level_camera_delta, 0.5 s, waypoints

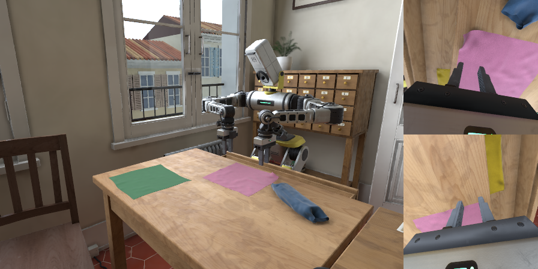R 132 403 1262, 1 100 1, 74 -1 68, 34. L 283 404 1096, 0 100 1, -74 1 -68, 34. Base. Camera 1210, 0 24 97, 100 1 0

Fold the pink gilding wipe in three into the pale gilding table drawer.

R501530422499500500500 L503529423499500500500 B500500500
